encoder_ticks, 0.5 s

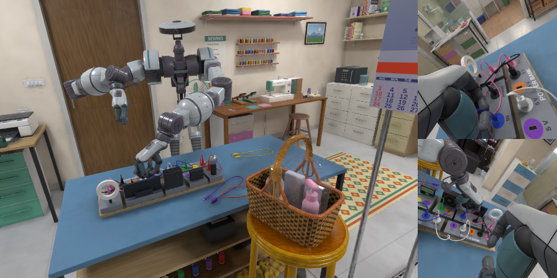R joints 71 70 -49 124 57 -77 49, 634 -328 262, -1 0 -100, 100 0 0, 8, tips 24 38 133, 26 79 136, 9 55 93. L joints 94 2 -90 49 89 -42 -17, 878 -222 81, 6 -1 -100, -50 86 -4, 0, tips 25 -48 133, 28 -69 135, 9 -56 78. Torso joints 518. Base. Camera 1792 -115 576, -92 16 -35, 19 98 -4
2858,2846,1494,3458,2692,1169,2606,8,24,38,133,26,79,136,9,55,93,3118,2069,1019,2606,3055,1573,1857,0,25,-48,133,28,-69,135,9,-56,78,518,0,0,2048

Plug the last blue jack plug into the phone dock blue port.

2859,2846,1494,3458,2692,1169,2605,8,24,38,133,26,78,136,9,54,93,3112,2066,1021,2600,3055,1576,1851,0,25,-53,130,29,-64,132,9,-55,79,518,0,0,2048
